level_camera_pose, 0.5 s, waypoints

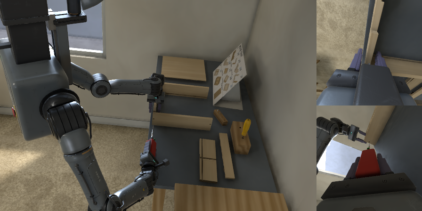R 53 1130 1118, 5 5 100, 57 82 -7, 46. L 69 1122 1413, 0 100 -1, 100 0 -7, 40. Base. Camera 1192, 5 61 79, 100 -8 0
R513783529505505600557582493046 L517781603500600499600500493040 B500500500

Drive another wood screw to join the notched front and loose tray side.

R513782529505505600557582493036 L518792603500600500600500493040
